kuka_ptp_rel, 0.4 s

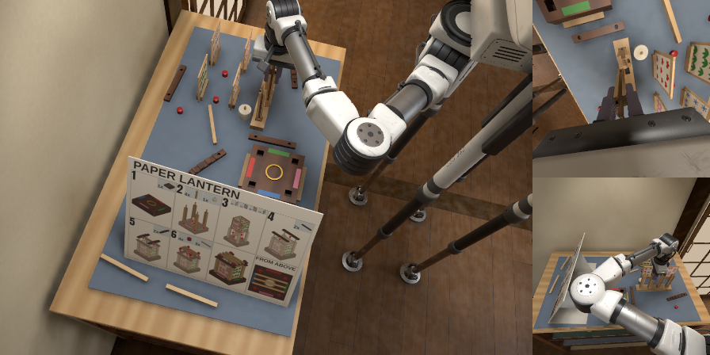R joints -66 94 86 126 -96 -90 29, 631 19 966, 0 -1 -100, 100 2 0, 18. Torso joints 674. Base. Camera 575 753 1852, 1 -44 -90, -97 -21 10

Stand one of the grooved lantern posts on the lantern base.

PTP_REL {A1 -12.33, A2 0.76, A3 -3.65, A4 1.22, A5 -2.66, A6 -2.64, A7 11.13}
GRIP(0.4)
